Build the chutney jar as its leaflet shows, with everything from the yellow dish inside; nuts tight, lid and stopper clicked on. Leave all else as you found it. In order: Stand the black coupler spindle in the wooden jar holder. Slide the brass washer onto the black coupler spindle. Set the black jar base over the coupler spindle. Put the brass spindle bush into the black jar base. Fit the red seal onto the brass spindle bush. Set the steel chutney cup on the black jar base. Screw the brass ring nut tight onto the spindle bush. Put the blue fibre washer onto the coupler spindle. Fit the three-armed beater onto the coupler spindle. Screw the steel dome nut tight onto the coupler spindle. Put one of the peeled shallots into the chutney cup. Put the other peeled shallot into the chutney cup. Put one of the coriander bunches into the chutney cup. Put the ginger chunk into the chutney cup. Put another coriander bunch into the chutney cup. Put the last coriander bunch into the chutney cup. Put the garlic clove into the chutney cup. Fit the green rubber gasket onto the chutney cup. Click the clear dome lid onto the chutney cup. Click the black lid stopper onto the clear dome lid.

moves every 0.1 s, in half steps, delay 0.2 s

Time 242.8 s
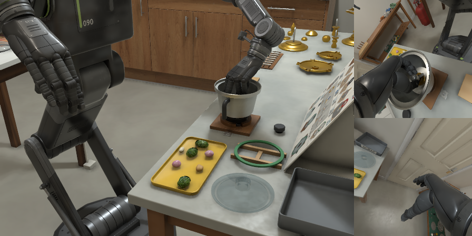C527 R444566403500600499576500435096t515488623i521606624m504606625r487607622l472604602e356552427 L543624522501600499590500544016t516468624i524438625m506435625r490458556l478458551e546549599

L500498500501620499500e499486402
L499498501501622499500
L499498501501620499500e493480425
L499498501501620499500
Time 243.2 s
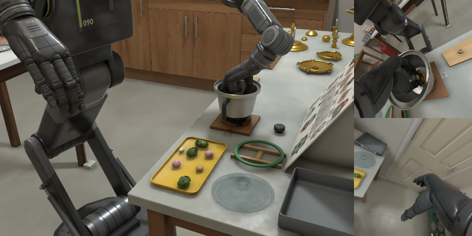C527 R445566403499600500576500435096t515488623i521606624m504606625r487607622l472604602e356552427 L543624522500600498589499455016t516468623i524438625m506435625r490458556l478458551e547548575

L499498501503592497500
L499498501503548497500
hold
Lt497489497i499503499r500499500
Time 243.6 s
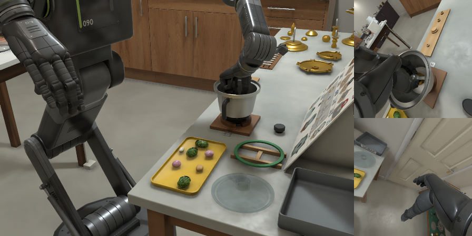C527 R444566403499600500576500435096t515488623i521606624m504606625r487607622l472604602e356552427 L543624522500600499538499408016t516468623i524438625m506435625r490458556l478458551e545546567

Lt497491497i499502499m500506497
Lt497493498i500501499m500505498
Lt497494498i500501500
L499498501500498500500t499497499i500501500m500503499
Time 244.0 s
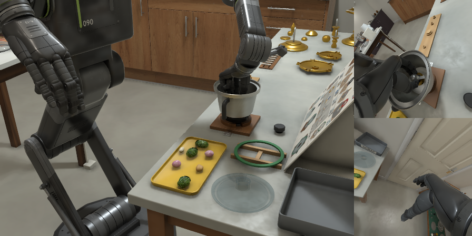C527 R444566403500600500576500435096t515488623i521606624m504606625r487607622l472604602e356552427 L543624522500600500536500407017t515468624i524438625m506435625r490458556l478458551e545546566

L500498503500494500500t501500500i500501500m500501500
L500498503500486500500t500501500i500499500m500499500
L500498503500478500500t500502500i500498500m500498500
L500498503500450500500i499498500m500498500e503502514
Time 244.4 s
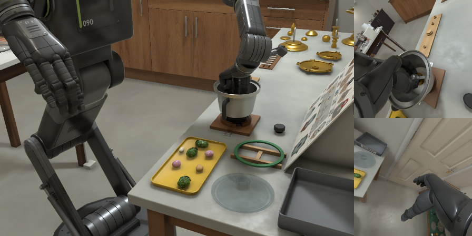C527 R444566403500600500576500435096t515488623i521606624m504606625r487607622l472604602e356552427 L543624522500600500539500408018t516469624i524437625m507434625r490457556l478458551e545547567

L499498504500416500500t500501500
L500498506499390499500
L500500506497382500500e508510571
L501500504499382501500
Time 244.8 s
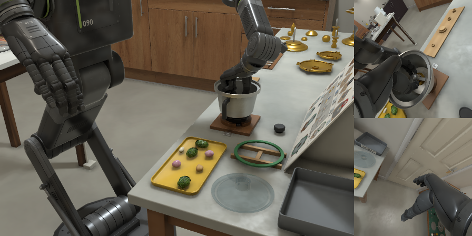C527 R444566403500600500576500435096t515488623i521606624m504606625r487607622l472604602e356552427 L543624522500600501574500433023t515471624i523435625m507432625r490457556l478458551e546549573

L501498504499384501500
L499500504500384500500e496498603
L499498504499382499500
L497498503499380499500e484482606
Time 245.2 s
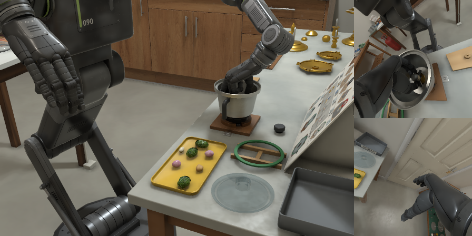C527 R445566403500600500576500435096t515488623i521606624m504606625r487607622l472604602e356552427 L543624522500600501600500508023t515471624i523434625m507432625r490457556l478458551e547549591

L499496504497382500500
L497496503497396500500
L497498503497414500500e483476554
L497500500499430499500
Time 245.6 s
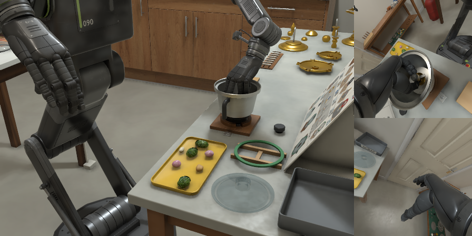C527 R444566403500600500576500435096t515488623i521606624m504606625r487607622l472604602e356552427 L543624522500600501562499579023t515471624i523435625m507432625r490457556l478458551e543546610

L499498499499436499500
L497500500500440500500e497470508
L499498501500446500500
L497498500500448500500
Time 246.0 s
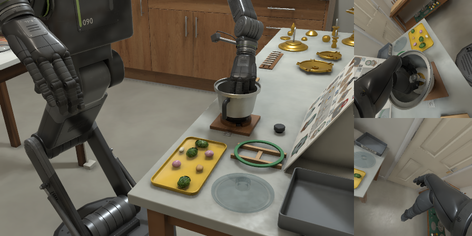C527 R444566403500600500576500435096t515488623i521606624m504606625r487607622l472604602e356551427 L543624522500600501516499599023t515471624i523435625m507432625r490457556l478458551e541540615

L497498500500448500500t500501500i500499500r500500503l500501501
L500500500500442500500t500502500i500498500r500501504l501502505
L501500501500432500500r500501503
L501498499499424499500r500503504l500501503
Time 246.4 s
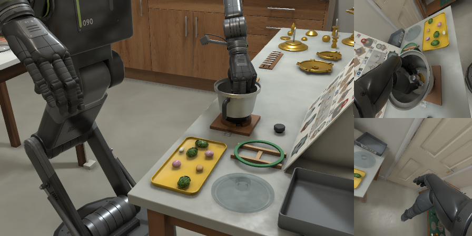C527 R444566403500600500576500435096t515488623i521606624m504606625r487607622l472604602e356552427 L542624522500600501480499598023t515472624i523434625m507432625r490458557l478459551e541542616

L501496499499412499500r500502504l501502503e511528469
L501498496500398500500
L501500496500388500500r500500502l501501503e525530409
L500500497501382499500r500500502
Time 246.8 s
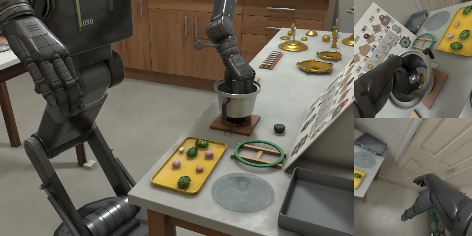C527 R444566403500600499576500435096t515488623i521606624m504606625r487607622l472604602e356552427 L542624522499600500431499572026t515473624i523433625m507432625r490460563l479461556e543548611

L501500499501380499500e517534384
L500500500503380500500r500500502l500499501
L499500501503402500500r500499501
L497500503503444500500l500499501
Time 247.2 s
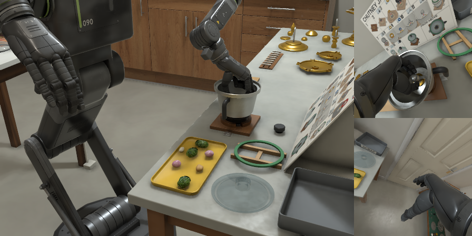C527 R444566403500600500576500435096t515488623i521606624m504606625r487607622l472604602e356552427 L543624522500600499400500499026t515473624i523433625m507432625r490460565l479462559e546555590

hold
hold
hold
Lt500499501i500501501m500503500
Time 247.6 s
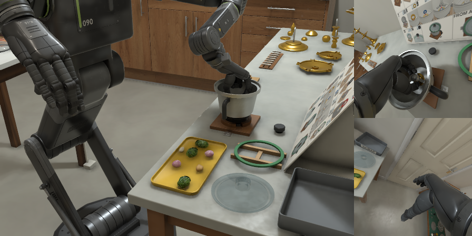C527 R444566403500600500576500435096t515488623i521606624m504606625r487607622l472604602e356552427 L542624522500600500406500465026t515473624i523433625m507432625r490460566l479461560e546558584

L500498500500502500500t500497501i500504501m500505500
L500498500500506500500t500496500i500504500m500505500
L501498501500508500500t500495500i500507500m500500499
L500500503500516500500t500495499i500504499m500503499e503488511
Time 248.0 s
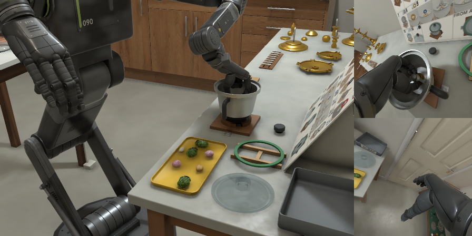C527 R444566403500600500576500435096t515488623i521606624m504606625r487607622l472604602e356552427 L542624522500600500406500466022t515472625i523435626m507435626r490460566l479461560e546558584

L499500501499530501500t501487496i499507498m499507497r500500498l500500498
L500500503499562501500t502480493i499510496m499511496r500500497
L500500503500592500500t501479492m499511495l501500497
L500498506500612500500t501479492i498511496m500511496r500500497e490462600
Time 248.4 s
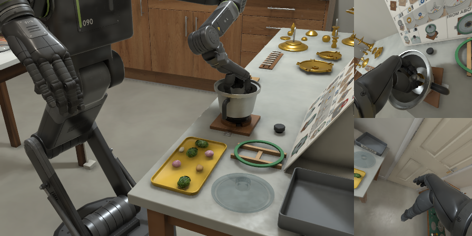C527 R444566403500600500576500435096t515488623i521606624m504606625r487607622l472604602e356552427 L542624521500600500402500481017t516469624i523438626m506436625r490460565l479461559e546555589

L500498503499616501500t501476491i498512496m500512495r500500497l501499497
L500500503499616501500t502474489i497514495m500514494
L500500503497614500500t502472488r500500497l500500498e476466581
L500500503497598500500l500500498
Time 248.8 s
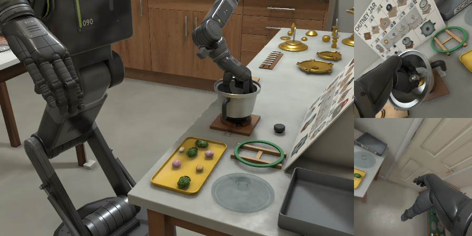C527 R444566403500600500576500435096t515488623i521606624m504606625r487607622l472604602e356552427 L542624522499600501416499554016t516468624i524438625m506436625r490460561l479460555e543548609

L501498501499580501500r500499497l500500498e493462521
L501500501499570501500
L501500501499562501500t501473489r500499498l500499498
L501500501500554500500
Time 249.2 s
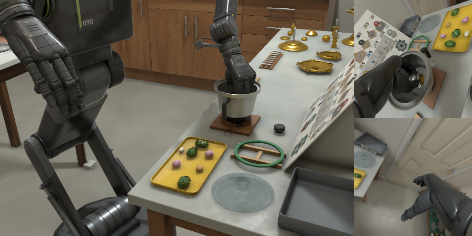C527 R444566403500600500576500435096t515488623i521606624m504606625r487607622l472604602e356552427 L542624522500600501467499594016t516468624i523438625m506436625r490459558l479460553e541541615

L503500500500548500500t501474489r500499499e507480484
L503500500500546500500t500480493i499511496m500511496r499499499l500499499e503506492
L503500500500548500500t500478492i499512496m500512496
L501500501500558500500t500475490i498513495m500513495r499499499e501540499
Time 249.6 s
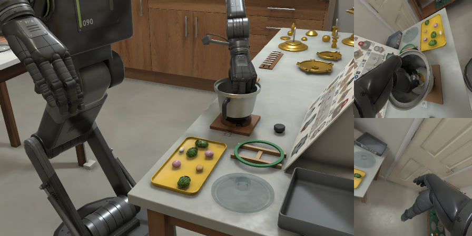C527 R444566403500600500576500435096t515488623i521606624m504606625r487607622l472604602e356552427 L542624522500600501503499600016t516468624i523438625m506436625r490458557l478459551e542537613

L501500501500570500500t500474489i498514495
L501500501499576501500i498513495
L500500500499566501500
L500500500499552501500
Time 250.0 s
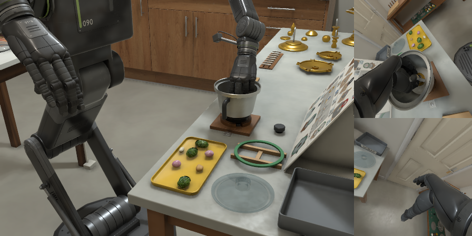C527 R444566403499600500576500435096t515488623i521606624m504606625r487607622l472604602e356552427 L543624522500600501544499590016t516468624i524439625m507436625r489457556l478458551e543544610

L500500500500542500500
L500500500500540500500
L500500500501538499500
L500500500501540499500
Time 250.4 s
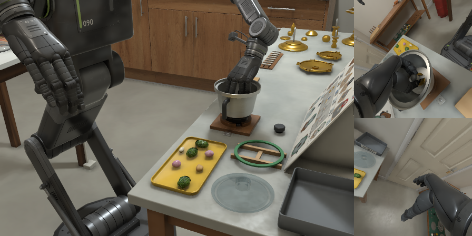C527 R444566403500600499576500435096t515488623i521606624m504606625r487607622l472604602e356552427 L543624522500600500573501569016t516468624i524439625m507436625r489457556l478458551e545547604

L500500500501540499500
L500500500500540500500e507498462
L500500500500538500500
L500500500501538499500
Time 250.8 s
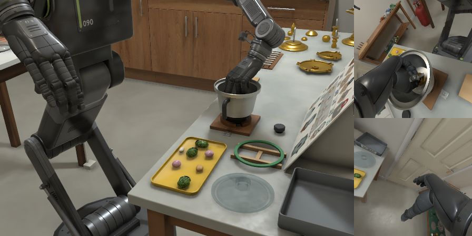C527 R444566403500600500576500435096t515488623i521606624m504606625r487607622l472604602e356552427 L543624522500600500588500547016t516468624i524439625m507436625r489457556l478458551e546548598

L500500500503538500500
L500500500503540500500
L500500500501540499500
L500500500501540499500
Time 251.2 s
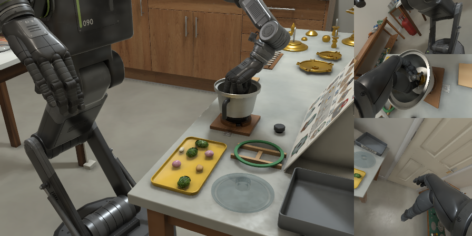C527 R444566403500600500576500435096t515488623i521606624m504606625r487607622l472604602e356552427 L543624522500600500597500522016t516468624i524439625m507436625r489457556l478458551e547549590

L500500500500538500500
L500500500500538500500e500498466
L500500500501540499500t499473489i497514495m499514494
L500500500501540499500
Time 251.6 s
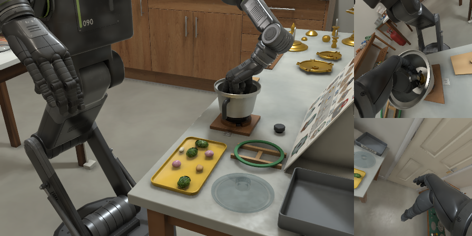C527 R444566403500600500576500435096t515488623i521606624m504606625r487607622l472604602e356552427 L543624522499600499600501496016t517468624i524438625m507437625r489457556l478458551e547549584

L500500500501532499500
L501500501501520499500
L501500501501514499500
L500500503501514499500
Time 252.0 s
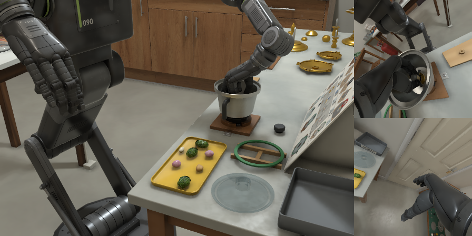C527 R444566403500600500576500435096t515488623i521606624m504606625r487607622l472604602e356552427 L543624522499600500596500473015t519468624i523438625m506438625r489457556l478458551e547549579

L499500501500514497500t495473489i498516494m500512494
L500500500500514497500
L500500500500514500500
L501500501500514500500
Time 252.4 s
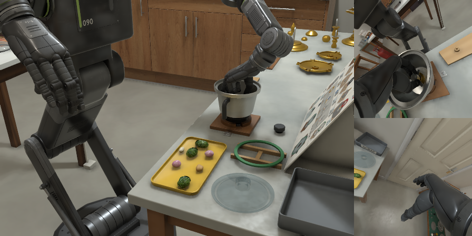C527 R444566403500600500576500435096t515488623i521606624m504606625r487607622l472604602e356552427 L543624522500600500594500466015t519468624i523438625m506438625r489457556l478458551e547549578

L500500500500514500500
L500500500501514499500t494473489m499512495e499492487
L500500500501514499500
L500500500499514499500
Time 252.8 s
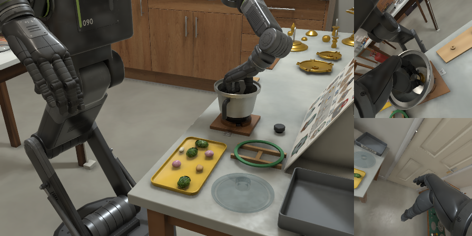C527 R444566403500600500576500435096t515488623i521606624m504606625r487607622l472604602e356552427 L543624522499600500590500456015t519468624i523438625m507438625r489457556l478458551e547549575

L500500500499514499500
L500500500500514500500t493474489i498514495m500513494
L499500499501514499500
L500500500501514499500
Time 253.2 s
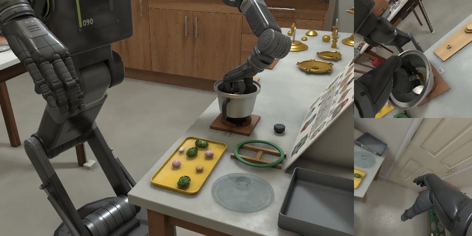C527 R444566403500600500576500435096t515488623i521606624m504606625r487607622l472604602e356552427 L543624522500600499586500448014t519467624i523439625m506437625r489457556l478458551e546548574

L500500500501514499500t492475489
L500500500500516500500
L499500499499524499500
L499498501500498500500t491475489i498513495m500514494
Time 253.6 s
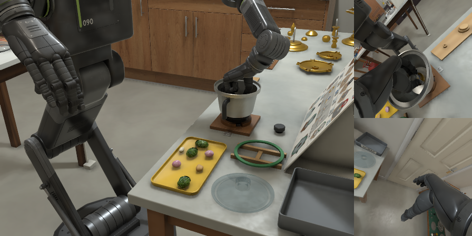C527 R444566403500600500576500435096t515488623i521606624m504606625r487607622l472604602e356552427 L543624522500600500581500441014t519467624i524439625m506437625r489457556l478458551e546548572

hold
hold
hold
Li498511496m500515493
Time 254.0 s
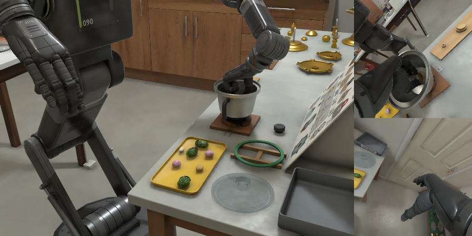C527 R444566403500600500576500435096t515488623i521606624m504606625r487607622l472604602e356552427 L543624522499600500581501441014t517467623i524440625m506436625r489457556l478458551e546549573

Lt496482493i498508497m500512495
L500498500501498499500t497494498i499503499m500504499
L500498500501496499500t500501500i500499500m499500500
L499500501500492500500i500499500m500499500
L499500501499488499500t499502500i500498500m500498500
L499498501499480499500t499502500i500498500m500498500
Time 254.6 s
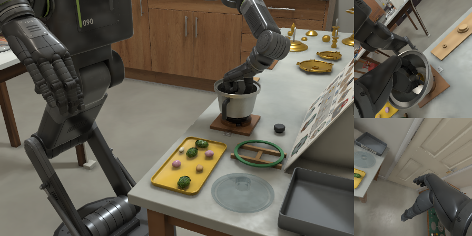C527 R444566403500600500576500435096t515488623i521606624m504606625r487607622l472604602e356552427 L543624522499600500582501443017t518469624i524438625m506434626r489457556l478458551e546549573

L499498501500472500500t499503500i500497500m500497500
L500498503500458500500e503498525
L499498504500444500500m500500499
L500496506499420499500m500501500
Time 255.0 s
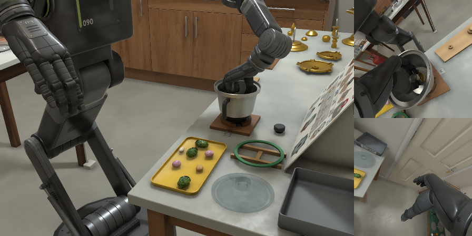C527 R444566403500600500576500435096t515488623i521606624m504606625r487607622l472604602e356552427 L543624522499600500592501461023t517471624i525435625m506431626r489457556l478458551e547549577

L497498506497396500500m500501500e500498591
L497498506497384500500t499501500r500501502l500501502
L497496506499382501500
L497496503499382501500i500499500r500500503l501501503e482486603
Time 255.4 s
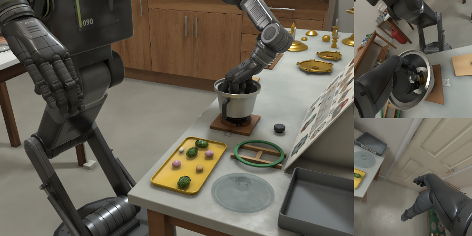C527 R444566403500600500576500435096t515488623i521606624m504606625r487607622l472604602e356551427 L543624522500600500597500526024t517472624i524435625m506432626r490458556l478458551e546548593

L497496503497384500500r500500504l501501504
L496496501499404499500t499501501r500501503e482472566
L497496500499424499500i499499501r501503504l500500503
L499496499499436499500r500502504l500500503
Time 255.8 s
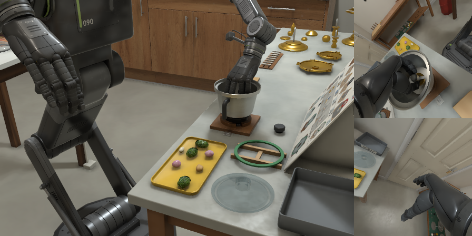C527 R444566403500600500576500435096t515488623i521606624m504606625r487607622l472604602e356552427 L542624523500600500551500586025t516473624i524434625m506432625r490458561l478460555e543545611

L497498500497444500500r500500504l500500502e493478518
L497496500497468500500r500499503
Ll500500501
L501500501500498500500
